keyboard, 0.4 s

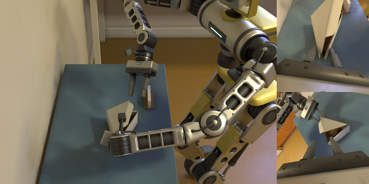R -2 937 1135, -19 65 -73, -82 31 48, 45. L -71 1028 985, -10 66 74, 94 31 -15, 40. Base. Camera 1835, 0 63 77, 100 0 0

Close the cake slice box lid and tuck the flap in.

R> a10 r3 s9 i11 q7 j6 z9
